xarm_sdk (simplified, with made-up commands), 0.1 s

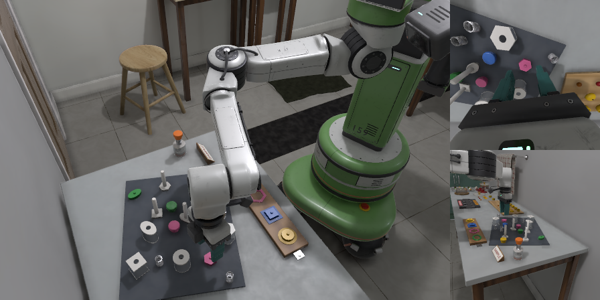R 907 -40 68, 0 0 -100, 23 97 0, 46. Base. Camera 1213 256 802, -55 -46 -70, -64 77 1
arm.set_servo_cartesian([906.9, -40.1, 67.6, -179.8, -0.2, 166.4])
arm.set_gripper_position(416)
base.move(0.0, 0.0, 0.0)

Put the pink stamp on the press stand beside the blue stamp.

arm.set_servo_cartesian([906.8, -40.0, 63.9, -179.7, 0.1, 166.4])
